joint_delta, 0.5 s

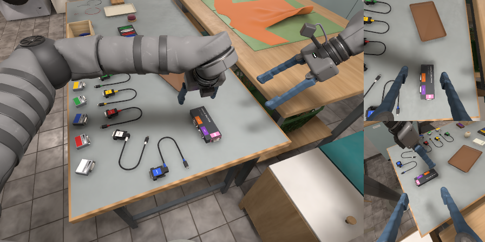R joints 61 54 -50 94 -103 101 -89, 540 -212 198, -2 66 -75, 100 6 2, 92. L joints 85 14 -89 100 -159 116 64, 564 -9 139, 43 10 -90, 29 -96 3, 92. Camera 95 6 600, 62 5 -79, 7 -100 0

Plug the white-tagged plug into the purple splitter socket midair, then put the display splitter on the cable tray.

R531476451413484549390500 L505412384363587390639500
